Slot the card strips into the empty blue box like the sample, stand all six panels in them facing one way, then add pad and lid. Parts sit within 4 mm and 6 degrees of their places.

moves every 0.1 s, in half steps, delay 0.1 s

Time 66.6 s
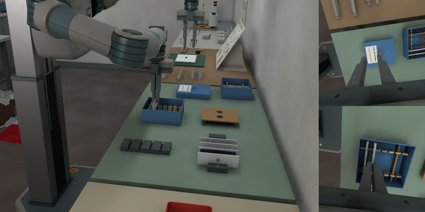C522 R497623562500600500599500484004e477551480 L537584650500600499599500485030e498498723

R500512500
R500512500
R498514500
R498514500
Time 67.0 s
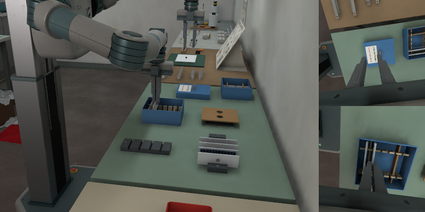C522 R498626562500600500599500484004e477552480 L537584650500600499599500485030e498498723

R496514499
R498512500
R498512500
R498512500
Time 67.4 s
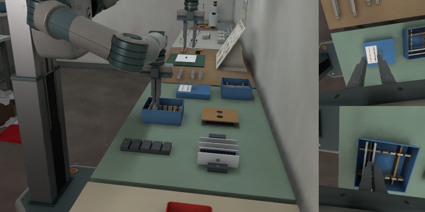C522 R498628562500600500599500484004e477554481 L537584650500600499599500485030e498498723

R498512500
R498512500
hold
hold
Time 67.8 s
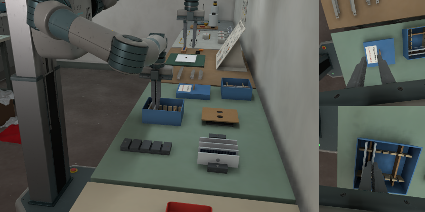C522 R498630562500600500599500484004e477555481 L537584650500600499599500485030e498498723

R498502500
hold
hold
R498498500
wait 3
R498498500500500500510
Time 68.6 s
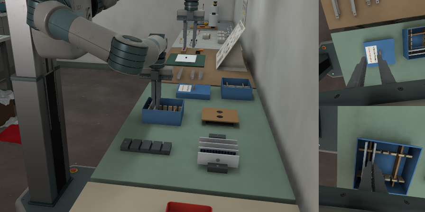C522 R498630562500600500599500484004e477555481 L537584650500600499599500485030e498498723

R498498500500500500509
hold
hold
R498492500
R498468500
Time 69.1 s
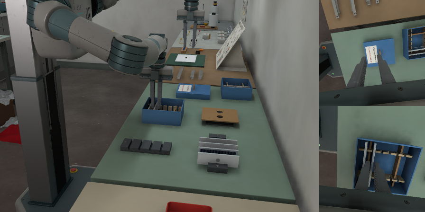C522 R498630562500600500599500484013e477555481 L537584650500600499599500485030e498498723

R504444491500506498500
R528434461500526498500
R553438424500548498500
R578460391500568500500
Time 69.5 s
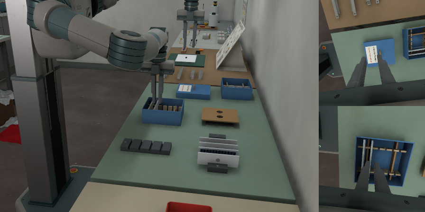C522 R500623560500600500597500477013e476552479 L537584650500600499599500485030e498498723

R593478370500582500500
R602492360500588500500
R605496357500590500507e460486461
R605498357500590500500
